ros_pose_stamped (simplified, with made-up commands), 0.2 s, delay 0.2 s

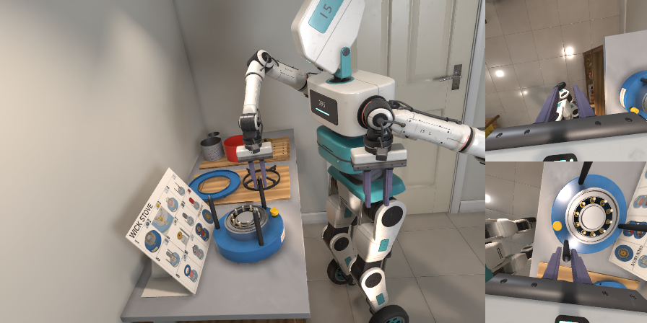R 446 27 177, 0 0 -100, 95 -32 0, 24. L 221 420 257, 0 0 -100, 92 -39 0, 37. Base. Camera 700 1055 829, -17 -87 -45, -94 28 -18
right_pose: {position: {x: 0.4462, y: 0.0270, z: 0.1765}, orientation: {x: -0.811, y: -0.585, z: -0.001, w: 0.001}}
right_gripper: {position: 0.0240}
left_pose: {position: {x: 0.2209, y: 0.4204, z: 0.2569}, orientation: {x: 0.833, y: 0.554, z: 0.001, w: 0.001}}
left_gripper: {position: 0.0368}
base: {forward: 0.0000, left: 0.0000, turn_left: 0.000}

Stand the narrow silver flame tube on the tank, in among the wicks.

right_pose: {position: {x: 0.4462, y: 0.0130, z: 0.2503}, orientation: {x: -0.799, y: -0.601, z: 0.009, w: -0.019}}
right_gripper: {position: 0.0640}
left_pose: {position: {x: 0.2206, y: 0.4203, z: 0.2570}, orientation: {x: 0.833, y: 0.554, z: 0.001, w: 0.001}}
base: {forward: -0.0001, left: 0.0000, turn_left: 0.000}
